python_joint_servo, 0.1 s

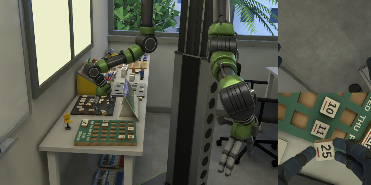R joints 15 -7 81 2 -110 -6, 334 -270 88, 9 7 -99, 98 -19 7, 25, tips 0 -21 145, 12 21 147, -12 21 146. L joints 41 32 53 -28 -115 -46, 442 594 234, 0 0 -100, -100 0 0, 126, tips 0 75 145, 12 -74 147, -12 -74 147. Torso joints 840. Base. Camera 1198 956 720, -64 -69 -33, -74 67 3
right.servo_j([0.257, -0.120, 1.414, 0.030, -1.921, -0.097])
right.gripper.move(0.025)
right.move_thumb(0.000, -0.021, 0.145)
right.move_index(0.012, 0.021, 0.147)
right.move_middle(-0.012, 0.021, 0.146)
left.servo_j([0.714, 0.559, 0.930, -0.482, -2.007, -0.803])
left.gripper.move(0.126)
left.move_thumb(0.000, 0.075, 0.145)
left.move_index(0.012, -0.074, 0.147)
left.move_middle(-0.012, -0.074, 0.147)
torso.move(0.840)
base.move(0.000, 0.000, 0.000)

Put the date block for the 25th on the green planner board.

right.servo_j([0.214, -0.238, 1.509, 0.318, -1.873, 0.283])
right.gripper.move(0.011)
right.move_thumb(0.000, -0.011, 0.142)
right.move_index(0.012, 0.012, 0.144)
right.move_middle(-0.012, 0.013, 0.144)
left.servo_j([0.714, 0.560, 0.929, -0.482, -2.007, -0.803])
